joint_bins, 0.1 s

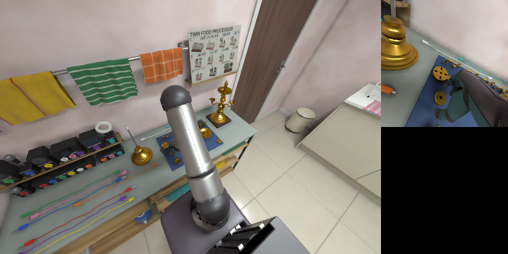R joints 5 51 -4 120 -19 -30 23, 503 -26 858, 2 14 -99, 99 -13 1, 37, tips 15 11 124, 15 81 126, 6 44 74, -10 41 66, -22 40 59. Torso joints 770. Base. Camera 11 113 1655, 58 -35 -74, -52 -86 0

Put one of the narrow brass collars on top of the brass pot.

128 131 128 126 129 126 127 85 128 129 128 128 128 128 128 128 128 128 128 128 128 128 128 128 128 128 128
